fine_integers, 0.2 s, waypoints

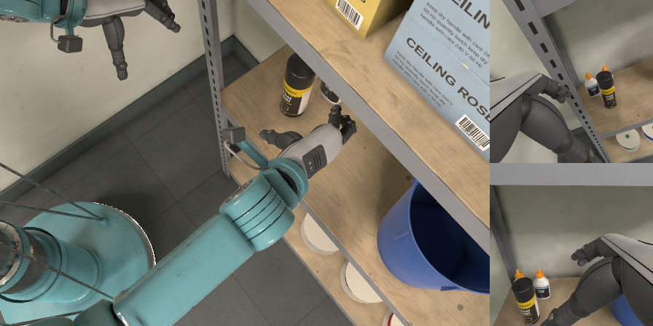R 574 -240 365, 32 59 -74, 92 -39 9, 96, tips 15 -12 123, 21 106 124, 4 106 125. L 462 16 373, 8 -32 -94, -98 -18 -2, 96, tips 15 12 123, 21 -106 124, 4 -106 125. Camera 331 -404 1018, 20 25 -95, 78 -62 0
57445,-23984,36465,-21971,-15124,-9119,9600,1502,-1201,12308,2122,10564,12425,404,10633,12533,46235,1590,37305,22416,-18657,3949,9600,1518,1195,12311,2121,-10563,12425,409,-10616,12530

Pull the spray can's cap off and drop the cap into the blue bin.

60864,-21499,37535,-21554,-13605,-10700,9600,1500,-1198,12309,2123,10560,12426,403,10630,12534,47975,400,38948,22560,-17604,4757,9600,1518,1195,12311,2121,-10562,12425,409,-10616,12531
